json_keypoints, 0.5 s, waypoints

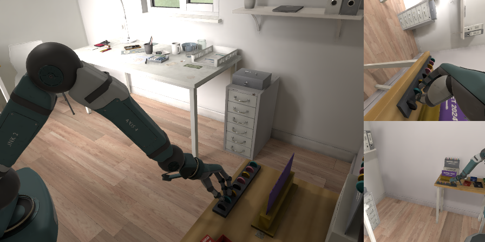R 600 -231 39, 16 -55 -82, 96 27 0, 14, tips 15 33 125, 21 61 126, 4 61 126. Base. Camera 193 -616 659, 48 70 -52, 80 -59 -5
{"arm": {"points": [581.3, -164.5, 137.5, 583.8, -235.1, 39.1, 616.1, -226.1, 39.1], "thumb": [15.3, 32.6, 124.6], "index": [21.1, 61.1, 125.9], "middle": [4.2, 61.2, 125.6]}, "base": [0.0, 0.0, 0.000]}

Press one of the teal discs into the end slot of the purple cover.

{"arm": {"points": [581.0, -162.7, 128.7, 587.6, -233.4, 31.1, 612.3, -226.3, 31.0], "thumb": [15.3, 38.6, 124.6], "index": [21.1, 54.1, 125.9], "middle": [4.2, 55.1, 125.6]}}
